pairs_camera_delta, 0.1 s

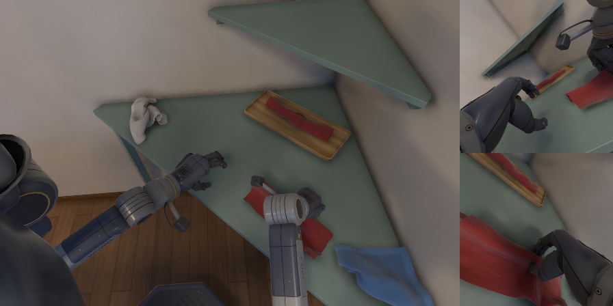R 194 167 802, 5 59 81, 74 -57 37, 11, tips 14 31 123, 24 57 126, 6 58 125, -10 42 57, -22 41 51. L -43 60 781, 44 14 89, -54 83 14, 54, tips 15 -12 124, 23 -82 125, 6 -81 125, -10 -40 66, -22 -39 59. Base. Camera 776, -5 -59 -81

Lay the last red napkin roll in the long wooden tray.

R: position x=-1 y=+1 z=+1 rotation rx=-0.1 ry=-0.1 rz=+0.0 grip=-11 thumb thumb_x=+2 thumb_y=+10 thumb_z=-2 index index_x=-2 index_y=-7 index_z=-3 middle middle_x=+0 middle_y=-5 middle_z=-2 ring ring_x=-1 ring_y=+1 ring_z=-1 little little_x=+0 little_y=+0 little_z=+0 | L: position x=+0 y=+0 z=+0 grip=+1 thumb thumb_x=+0 thumb_y=+0 thumb_z=+0 index index_x=+0 index_y=+0 index_z=+0 middle middle_x=+0 middle_y=+0 middle_z=+0 ring ring_x=+0 ring_y=+0 ring_z=-1 little little_x=+0 little_y=+0 little_z=+0 | base forward=+0 left=+0 turn_left=+0.0
